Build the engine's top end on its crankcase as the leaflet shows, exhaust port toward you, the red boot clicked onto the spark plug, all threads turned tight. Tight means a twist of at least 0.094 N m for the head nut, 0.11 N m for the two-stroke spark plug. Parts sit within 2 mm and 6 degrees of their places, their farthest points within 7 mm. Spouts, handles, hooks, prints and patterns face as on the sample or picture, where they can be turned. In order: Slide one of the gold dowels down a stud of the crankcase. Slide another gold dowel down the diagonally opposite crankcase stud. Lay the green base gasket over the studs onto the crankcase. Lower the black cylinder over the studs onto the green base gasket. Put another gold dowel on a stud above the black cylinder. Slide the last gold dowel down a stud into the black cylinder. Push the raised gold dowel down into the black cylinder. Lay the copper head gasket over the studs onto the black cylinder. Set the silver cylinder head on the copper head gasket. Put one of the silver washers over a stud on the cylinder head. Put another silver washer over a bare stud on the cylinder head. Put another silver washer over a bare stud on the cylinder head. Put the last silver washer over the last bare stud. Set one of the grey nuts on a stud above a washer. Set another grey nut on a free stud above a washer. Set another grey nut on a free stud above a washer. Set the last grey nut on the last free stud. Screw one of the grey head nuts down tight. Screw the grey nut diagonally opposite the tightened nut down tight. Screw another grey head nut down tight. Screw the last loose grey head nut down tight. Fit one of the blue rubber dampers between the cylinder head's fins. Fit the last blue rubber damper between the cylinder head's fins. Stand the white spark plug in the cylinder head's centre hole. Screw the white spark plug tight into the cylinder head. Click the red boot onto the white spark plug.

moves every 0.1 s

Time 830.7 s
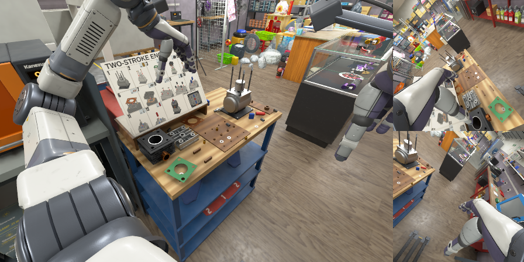C538 R563546305500600500574500567096t515488623i521606624m504606625r487607622l472604602e603516231 L484545372500600500426500433096t515512623i521394624m504394625r487393622l472396602e410554338 E548538

hold
R500498500 L500498500
R500493500e500493500 L500493500e500493500
R500486500e500486500 L500486500e500486500
R500479500e500479500 L500479500e500479500
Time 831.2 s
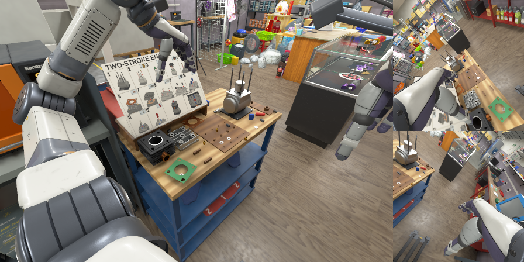C538 R563546305500600500574500567096t515488623i521606624m504606625r487607622l472604602e603515231 L484545372500600500426500433096t515512623i521394624m504394625r487393622l472396602e410554338 E548538

R500474500e499476500 L500474500e500475500
R500472500e499474500 L500471500e500472500
R500472500e499474500 L500472500e500473500
R500475500e500475500 L500475500e500475500
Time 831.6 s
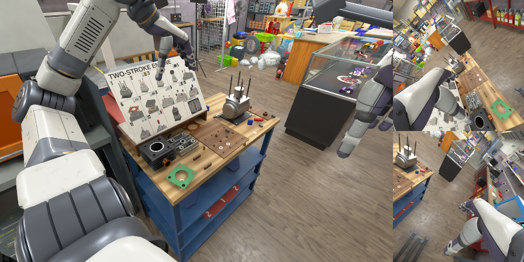C538 R563545305500600500574500567096t515488623i521606624m504606625r487607622l472604602e602515231 L484543372500600500426500433096t515512623i521394624m504394625r487393622l472396602e410552338 E548538

R500476500e500476500 L500476500e500476500
R500477500e500477500 L500477500e500477500
R500477500e500477500 L500477500e500477500
R500477500e500476500 L500477500e500477500
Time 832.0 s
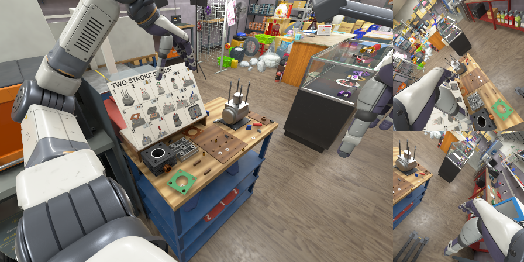C538 R563545305500600500574500567096t515488623i521606624m504606625r487607622l472604602e602515231 L484543372500600500426500433096t515512623i521394624m504394625r487393622l472396602e410552338 E548538

R500477500e500476500 L500477500e500477500
R500477500e500476500 L500477500e500477500
R500477500e500477500 L500477500e500477500
R500477500e500477500 L500477500e500477500
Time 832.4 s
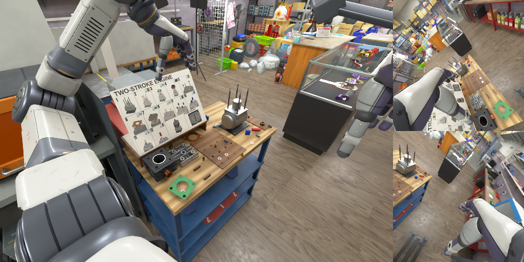C538 R563545305500600500574500567096t515488623i521606624m504606625r487607622l472604602e602515231 L484544372500600500426500433096t515512623i521394624m504394625r487393622l472396602e410553338 E548538

R500479500e501478500 L500480500e500479500
R500484500e502480501 L500484500e499483500
R500492500 L500492500
L500497500
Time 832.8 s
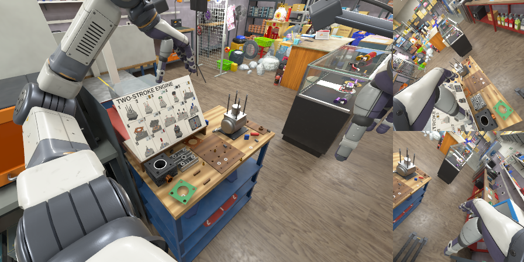C538 R563547305500600500574500567096t515488623i521606624m504606625r487607622l472604602e603516231 L484546372500600500426500433096t515512623i521394624m504394625r487393622l472396602e410554338 E548538

hold
hold
hold
hold
B501500500
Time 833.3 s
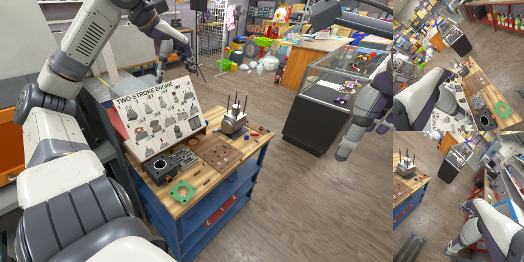C538 R563547305500600500574500567096t515488623i521606624m504606625r487607622l472604602e603516231 L484545372500600500426500433096t515512623i521394624m504394625r487393622l472396602e410554338 E548538

B507500500
B518500500
B530500500
B541500500
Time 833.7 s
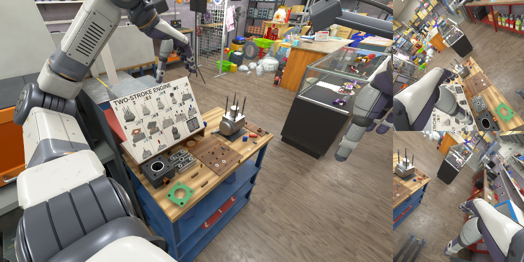C538 R563546305500600500574499567096t515488623i521606624m504606625r487607622l472604602e604516232 L484545372500600500426501433096t515512623i521394624m504394625r487393622l472396602e411554339 E548538

B550500500
B558501500
R501500501 B563501500
B567500500
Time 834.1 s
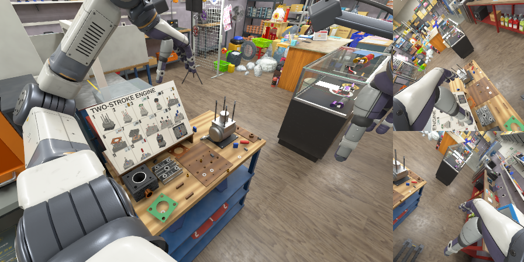C538 R563547305500600500574500567096t515488623i521606624m504606625r487607622l472604602e603516231 L484545372500600500426500433096t515512623i521394624m504394625r487393622l472396602e410554338 E548538

B569500500
B568500500
B566500500
B562501500
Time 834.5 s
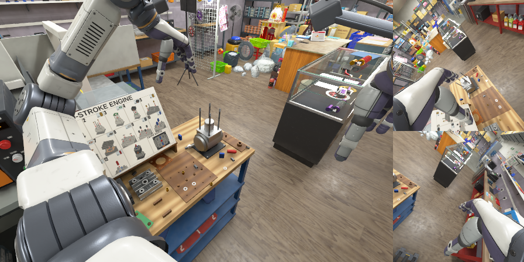C538 R563547305500600500574500567096t515488623i521606624m504606625r487607622l472604602e602516231 L484545372500600500426500433096t515512623i521394624m504394625r487393622l472396602e409554338 E548538

B556501500
B548500500
B538500500
B528500500
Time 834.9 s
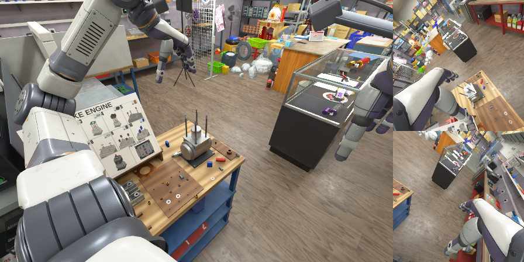C538 R563547305500600500574500567096t515488623i521606624m504606625r487607622l472604602e604516231 L484546372500600500426500433096t515512623i521394624m504394625r487393622l472396602e411554338 E548538

B515500500
hold
B499500504
B499500510
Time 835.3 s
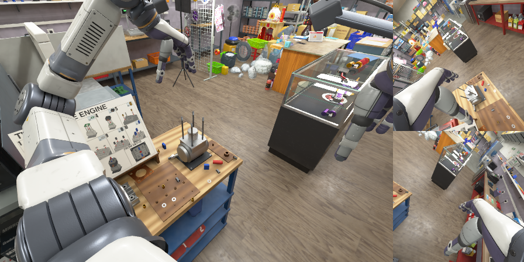C538 R563547305500600500574500567096t515488623i521606624m504606625r487607622l472604602e603516231 L484545372500600500426500433096t515512623i521394624m504394625r487393622l472396602e410554338 E548538

B500500516
B501500522
B501500529
B501500535
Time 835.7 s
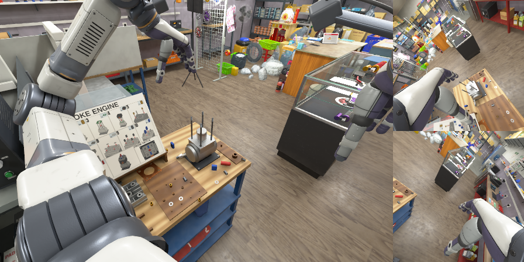C538 R563547305500600500574500567096t515488623i521606624m504606625r487607622l472604602e602516231 L484545372500600500426500433096t515512623i521394624m504394625r487393622l472396602e409554338 E548538

B500500541
B500500547
B500500551
B500500556
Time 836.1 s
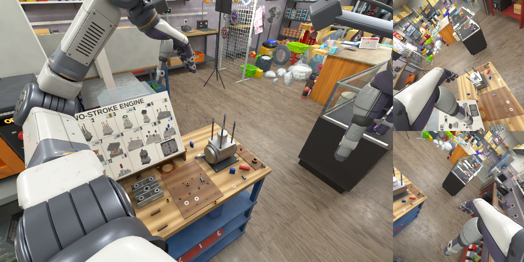C538 R563546305500600500574500567096t515488623i521606624m504606625r487607622l472604602e603516231 L484545372500600500426500433096t515512623i521394624m504394625r487393622l472396602e410554338 E548538

B500500561
B500500567
B500500570
B500500573
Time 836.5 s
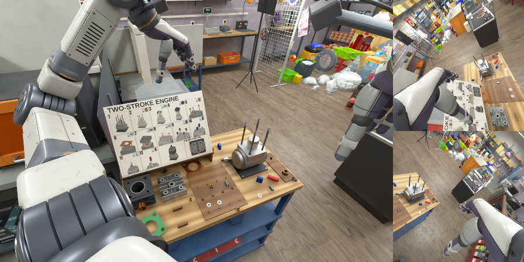C538 R563547305500600500574500567096t515488623i521606624m504606625r487607622l472604602e603516231 L484545372500600500426500433096t515512623i521394624m504394625r487393622l472396602e410554338 E548538

B500500577
B500500579
B500500583
B500500585
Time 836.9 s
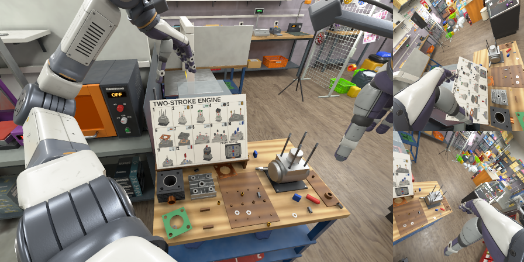C538 R563547305500600500574500567096t515488623i521606624m504606625r487607622l472604602e603516231 L484545372500600500426500433096t515512623i521394624m504394625r487393622l472396602e410554338 E548538

B500500587
B500500587
B500500588
B500500588
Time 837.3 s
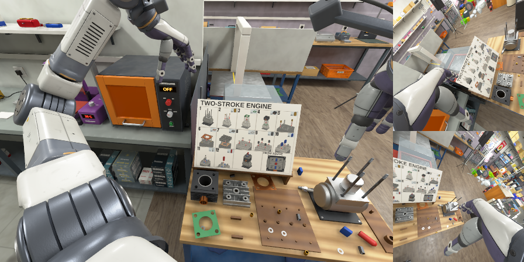C538 R563547305500600500574500567096t515488623i521606624m504606625r487607622l472604602e602516235 L484545372500600500426500433096t515512623i521394624m504394625r487393622l472396602e406554335 E548538

B500500588
B500500587
B500500585
B500500584
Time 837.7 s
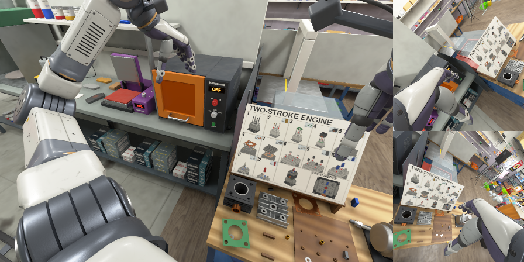C538 R563547305500600500574500567096t515488623i521606624m504606625r487607622l472604602e603516231 L484545372500600500426500433096t515512623i521394624m504394625r487393622l472396602e410554338 E548538

B500500582
B500500580
B500500575
B500500573
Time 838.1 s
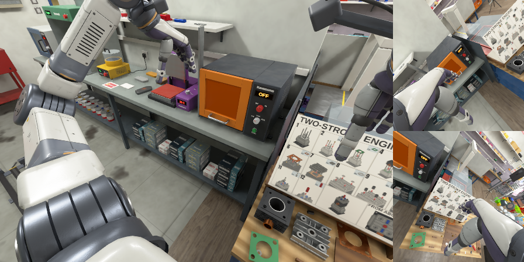C538 R563547305500600500574500567096t515488623i521606624m504606625r487607622l472604602e603516231 L484545372500600500426500433096t515512623i521394624m504394625r487393622l472396602e410554338 E548538

B500500569
B500500565
B500500560
B500500556
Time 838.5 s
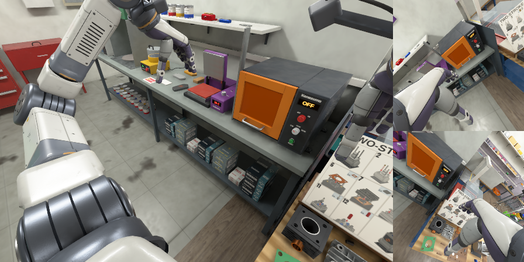C538 R563547305500600500574500567096t515488623i521606624m504606625r487607622l472604602e603516231 L484545372500600500426500433096t515512623i521394624m504394625r487393622l472396602e410554338 E548538

B500500550
B500500544
B500500539
B500500533
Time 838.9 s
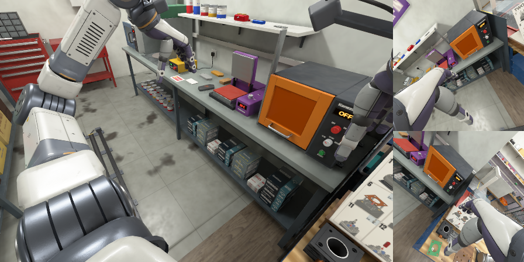C538 R563547305500600500574500567096t515488623i521606624m504606625r487607622l472604602e603516231 L484545372500600500426500433096t515512623i521394624m504394625r487393622l472396602e410554338 E548538

B500500528
B500500522
B500500515
B500500508
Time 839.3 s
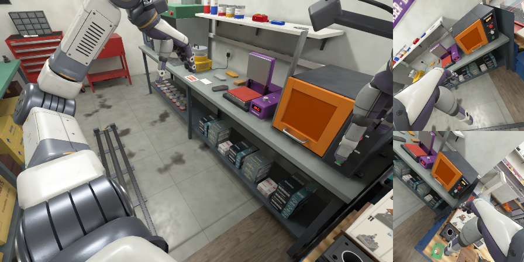C538 R563547305500600500574500567096t515488623i521606624m504606625r487607622l472604602e603516231 L484545372500600500426500433096t515512623i521394624m504394625r487393622l472396602e410554338 E548538

hold
hold
hold
E490501
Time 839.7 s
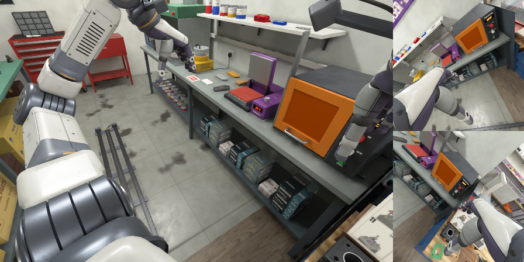C538 R563547305500600500574500567096t515488623i521606624m504606625r487607622l472604602e603516231 L484545372500600500426500433096t515512623i521394624m504394625r487393622l472396602e410554338 E548538

E469503
E439506
E407509
E379511
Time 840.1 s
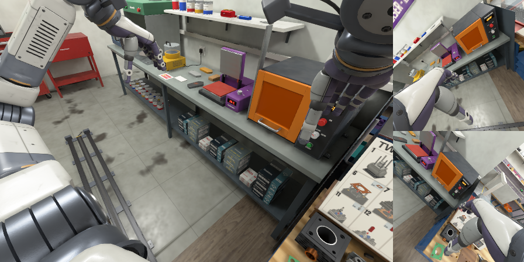C539 R546546317500600500559500581096t515488623i521606624m504606625r487607622l472604602e600515252 L455545366500600500441500419096t515512623i521394624m504394625r487393622l472396602e389554318 E536540

E357513
E341514
E335515
E336515
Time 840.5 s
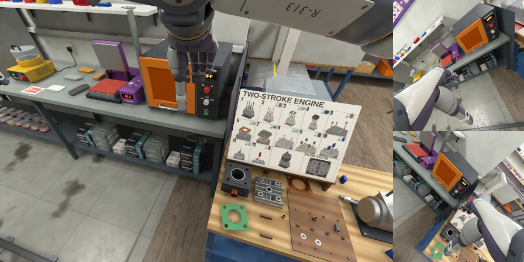C542 R484545328500600500500500600096t515488623i521606624m504606625r487607622l472604602e566514308 L382544314500600500501500400096t515512623i521394624m504394625r487393622l472396602e357552236 E500543

E346514
E364513
E390510
E421508
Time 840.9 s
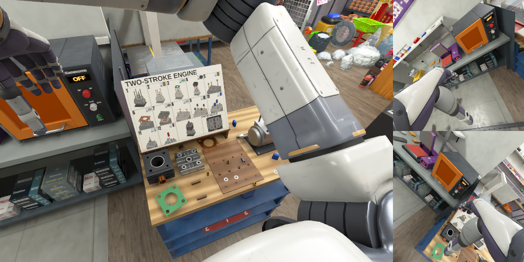C546 R430544303500600500443500582096t515488623i521606624m504606625r487607622l472604602e509513333 L354542233500600500557500418096t515512623i521394624m504394625r487393622l472396602e378551155 E465546

E453504
hold
hold
hold
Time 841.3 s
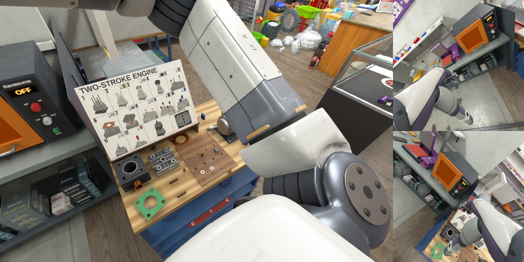C546 R419543291500600500430500572096t515488623i521606624m504606625r487607622l472604602e492513333 L355542210500600500570500428096t515512623i521394624m504394625r487393622l472396602e392551137 E456547

hold
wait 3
R500501499499500500500
R500503497497500500500
R501505494493500500500
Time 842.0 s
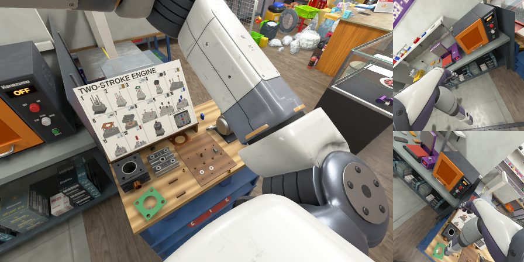C546 R419544290500600497430502572096t515488623i521606624m504606625r487607622l472604602e491513334 L355542209500600500570500429096t515512623i521394624m504394625r487393622l472396602e392551136 E456547

R502508491489500499500
R502510487485500499500
R503511484481500499500e501516510
R505511480477501499500e503519512
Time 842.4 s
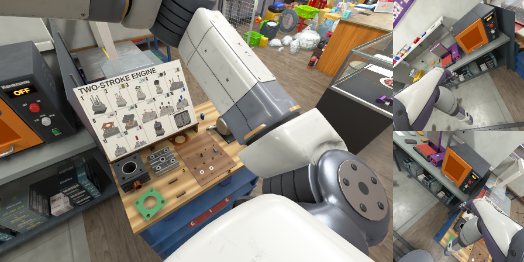C546 R420548284501597477430518570096t515488623i521606624m504606625r487607622l472604602e491518336 L355542209500600500570500429096t515512623i521394624m504394625r487393622l472396602e392551136 E456547

R507510477473502497500e503524513
R509508474469503496500e503529514
R510505473465504495500e504533515
R512500472462505494500e506537516
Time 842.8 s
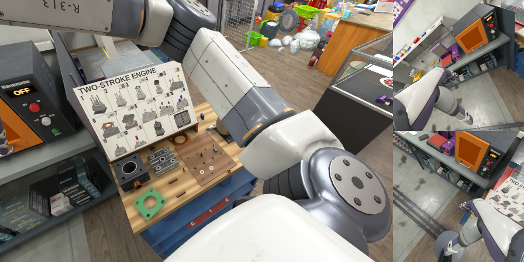C546 R424550272504579439435548559096t515488623i521606624m504606625r487607622l472604602e492528342 L355542209500600500570500429096t515512623i521394624m504394625r487393622l472396602e392551136 E456547

R513494473459506492500e507540515
R515487475456507490500e511542515
R516479480453509487500e513546514
R517472487451510484500
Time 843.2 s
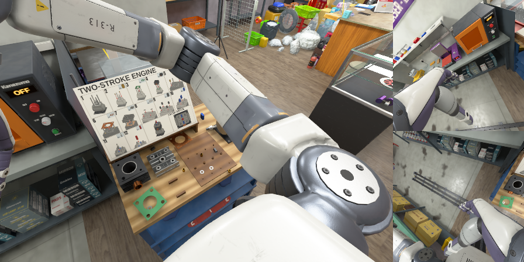C546 R429542262504532405449582526096t515488623i521606624m504606625r487607622l472604602e496544347 L355542209500600500570500429096t515512623i521394624m504394625r487393622l472396602e392551136 E456547

R517466495449510480500
R516462506447510477500
R514459517446509474500
R513458531445508472500
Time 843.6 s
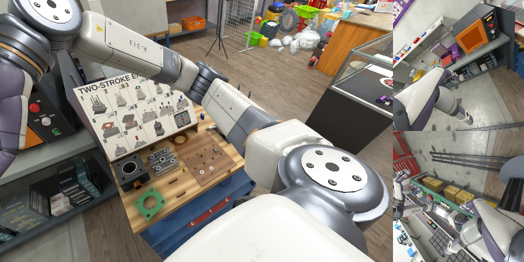C546 R434527263492473404474593476096t515488623i521606624m504606625r487607622l472604602e504563351 L355542209500600500570500429096t515512623i521394624m504394625r487393622l472396602e392551136 E456547

R511460543444507469500
R510465556443505467500
R508473567442502465500
R507483576441499465500
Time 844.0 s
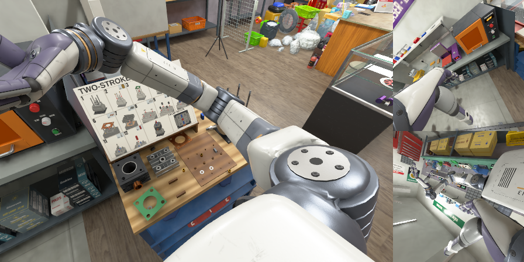C546 R437511288457422453508548413096t515488623i521606624m504606625r487607622l472604602e517582350 L355542209500600500570500429096t515512623i521394624m504394625r487393622l472396602e392551136 E456547

R507495582441496465500
R507506585440494465500
R509518585441492466500
R510530583440490468500
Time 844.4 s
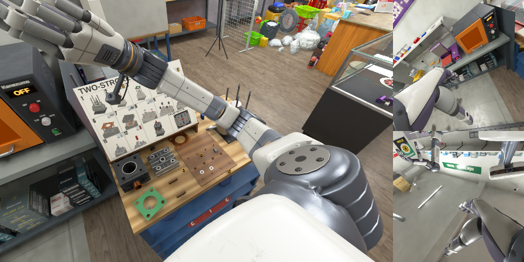C547 R438514322423436507519467408096t515488623i521606624m504606625r487607622l472604602e535597345 L355542209500600500570500429096t515512623i521394624m504394625r487393622l472396602e392551136 E456547

R513540578440489470500
R514548570441489473500
R516554563443491475500
R518559558447495477500
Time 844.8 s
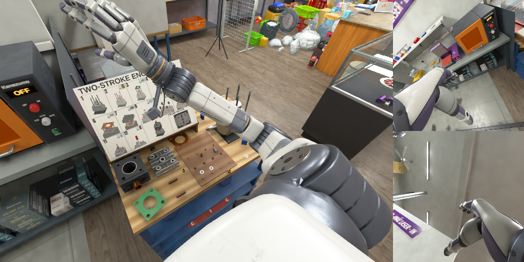C547 R443534350405483527505408460096t515488623i521606624m504606625r487607622l472604602e555605337 L355542209500600500570500429096t515512623i521394624m504394625r487393622l472396602e392551136 E456547

R522563553453501478500
R526566549458506478500
R530568542462508478500
R534567534465509478500
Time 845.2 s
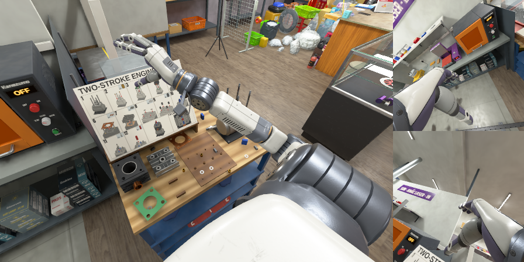C547 R453561368408527530477404515096t515488623i521606624m504606625r487607622l472604602e571607327 L355542209500600500570500429096t515512623i521394624m504394625r487393622l472396602e392551136 E456547

R537565526467509478500e532501474
R540563519469509478500e530499475
R542560512471508479500e528497477
R545556507475508479500e528494478
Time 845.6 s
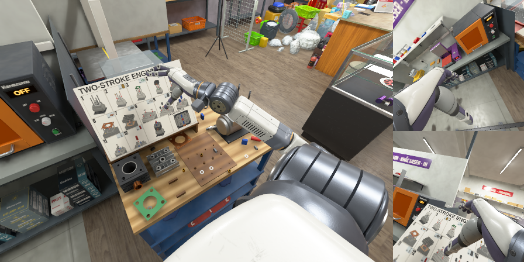C546 R469586374424561521456427553096t515488623i521606624m504606625r487607622l472604602e583606318 L355542209500600500570500429096t515512623i521394624m504394625r487393622l472396602e392551136 E456547

R547551503478508479500e526492480
R547546499480508478500e523490482
R547542496482508479500e521489484
R545536493484507481500e519489485
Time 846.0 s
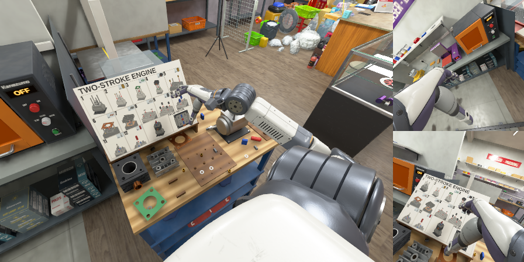C546 R488604373445583509447457573096t515488623i521606624m504606625r487607622l472604602e592603310 L355542209500600500570500429096t515512623i521394624m504394625r487393622l472396602e392551136 E456547

R543531491485506482500e518489487
R540525490486505483500
R537520490488505485500
R533516490490504487500
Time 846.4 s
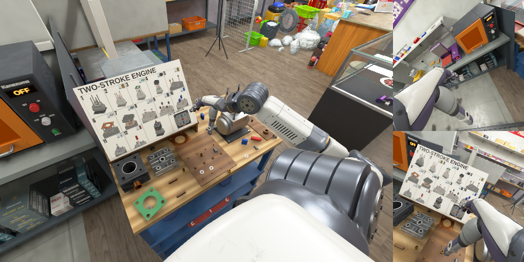C547 R504614369464593497446482583096t515488623i521606624m504606625r487607622l472604602e599599305 L355542209500600500570500429096t515512623i521394624m504394625r487393622l472396602e392551136 E456547

R529513490491503489500
R524510491492503490500
R519508492494502492500
R514506494495502494500
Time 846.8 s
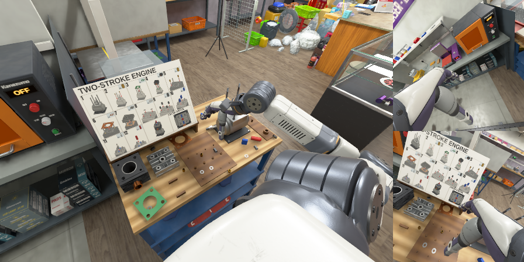C546 R513618366474596489448496585096t515488623i521606624m504606625r487607622l472604602e602596303 L355542209500600500570500429096t515512623i521394624m504394625r487393622l472396602e392551136 E456547

R510504496497501496500
hold
hold
R500500500
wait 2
Rm500499500
Ri498500500m500488501r500494501l500499501
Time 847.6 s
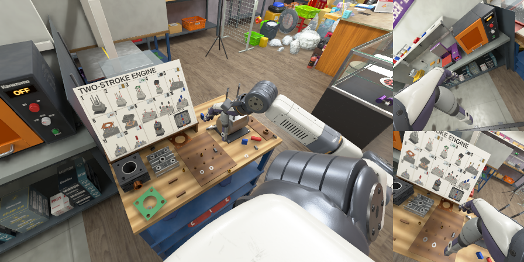C546 R515619364478597487449500586096t515488623i521606624m504606625r487607622l472604602e603595302 L355542209500600500570500429096t515512623i521394624m504394625r487393622l472396602e392551136 E456547

Ri496500500m500457488r500467498l502482507
Ri495500500m501442464r502439474l505451500
Rm502457455r502446453l507438474
Ri498500500m502482466r504471452l505458454
